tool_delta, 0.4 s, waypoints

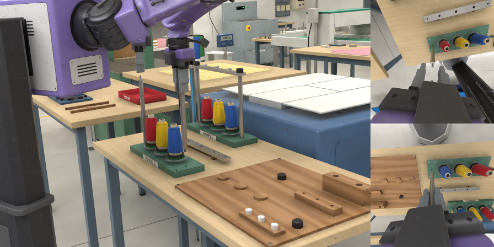R -27 266 1479, 0 100 0, -59 0 81, 15. L -177 233 1750, 0 100 0, 12 0 -99, 33. Base. Camera 534, -1 25 97, 100 6 0

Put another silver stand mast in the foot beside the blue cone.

R501500541500500500485 L498501557 B500500500
